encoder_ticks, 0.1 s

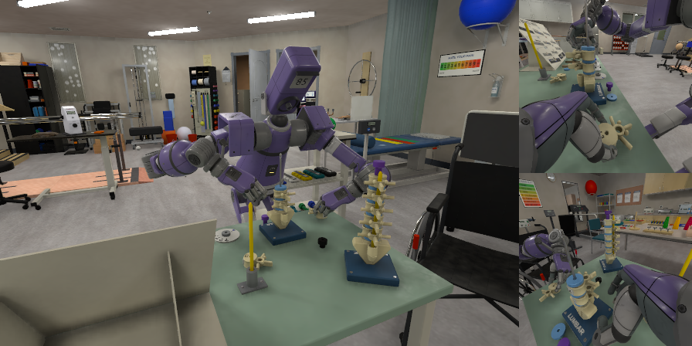R joints 27 76 19 125 110 -65 16, 401 -224 152, -25 52 -82, 91 42 -1, 27, tips 17 17 106, 16 76 108, 6 43 74, -10 40 66. L joints 81 35 -48 103 104 -90 -18, 379 48 41, -58 -3 -82, -6 100 0, 24, tips 15 -19 124, 15 -73 125, 6 -43 65, -10 -42 57. Torso joints 287. Base. Camera 1179 -527 473, -89 36 -28, 38 92 -2
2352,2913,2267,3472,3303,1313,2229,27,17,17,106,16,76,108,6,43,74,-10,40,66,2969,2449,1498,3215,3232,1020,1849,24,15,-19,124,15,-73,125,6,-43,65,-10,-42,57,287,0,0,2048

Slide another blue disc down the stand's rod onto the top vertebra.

2351,2912,2266,3472,3302,1313,2228,28,16,17,106,16,76,108,6,43,74,-10,40,66,3031,2449,1512,3221,3281,992,1899,9,16,-31,123,16,-62,123,6,-44,63,-10,-42,57,288,0,0,2048
